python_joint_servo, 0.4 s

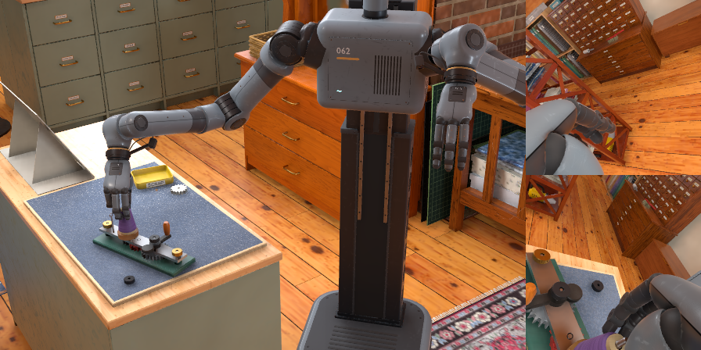R joints -7 37 34 93 60 -77 -40, 439 -594 128, 0 0 -100, 97 23 0, 25, tips 17 26 123, 25 66 125, 6 67 124, -13 40 63. L joints 44 64 -19 127 59 -98 53, 565 219 443, 0 1 -100, -100 1 0, 96, tips 17 13 122, 29 -106 123, 6 -107 125, -18 -107 121. Torso joints 719. Base. Camera 1977 253 1094, -85 -26 -45, -27 96 -3
right.servo_j([-0.127, 0.645, 0.590, 1.619, 1.048, -1.338, -0.702])
right.gripper.move(0.025)
right.move_thumb(0.017, 0.026, 0.123)
right.move_index(0.025, 0.066, 0.125)
right.move_middle(0.006, 0.067, 0.124)
right.move_ring(-0.013, 0.040, 0.063)
left.servo_j([0.772, 1.125, -0.324, 2.225, 1.038, -1.716, 0.919])
left.gripper.move(0.096)
left.move_thumb(0.017, 0.013, 0.122)
left.move_index(0.029, -0.106, 0.123)
left.move_middle(0.006, -0.107, 0.125)
left.move_ring(-0.018, -0.107, 0.121)
torso.move(0.719)
base.move(0.000, 0.000, 0.000)

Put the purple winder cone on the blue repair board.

right.servo_j([-0.131, 0.649, 0.597, 1.631, 1.052, -1.348, -0.695])
right.gripper.move(0.010)
right.move_thumb(0.018, 0.037, 0.121)
right.move_index(0.024, 0.060, 0.123)
right.move_middle(0.006, 0.062, 0.122)
right.move_ring(-0.013, 0.041, 0.059)
left.servo_j([0.771, 1.126, -0.322, 2.226, 1.038, -1.716, 0.920])
